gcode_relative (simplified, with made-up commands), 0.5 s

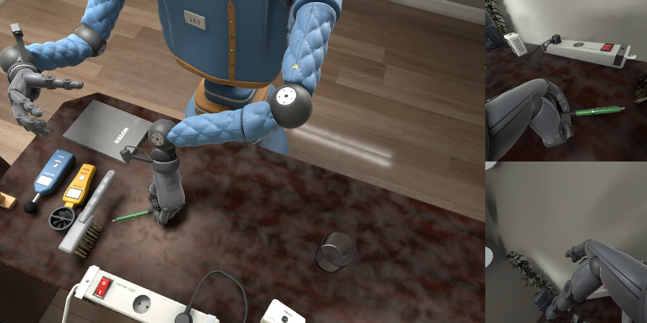R 579 -149 1055, -5 100 4, 97 4 24, 96, tips 17 -13 122, 29 106 124, 6 107 125, -18 107 121. L 629 34 747, 26 -33 -91, -59 -80 12, 0, tips 18 -33 106, 25 -54 108, 6 -44 73, -13 -40 65. Camera 881 339 1613, -48 -15 -87, -36 93 3

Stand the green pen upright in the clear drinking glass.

T1 G91 G1 X0.4 Y-0.1 Z-0.2
T2 G91 G1 X0.4 Y0.4 Z20.7
T2 M100 (index) 0.0 1.2 -0.4
T2 M100 (middle) 0.0 -0.1 -4.4
T2 M100 (ring) -0.1 -0.1 -4.4
